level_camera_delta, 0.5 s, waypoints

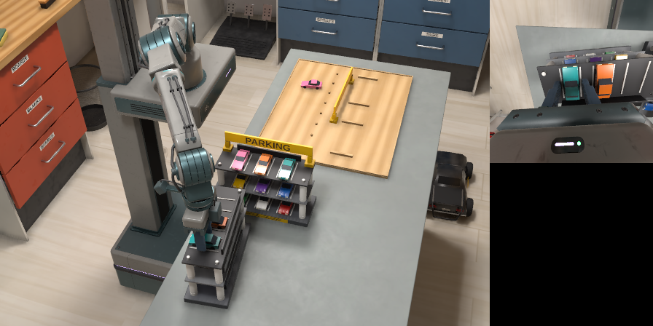R -137 1048 894, 1 100 0, 22 0 98, 42. Base. Camera 2041, -3 67 74, 100 4 0

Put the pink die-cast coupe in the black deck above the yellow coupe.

R516455543 B500500500
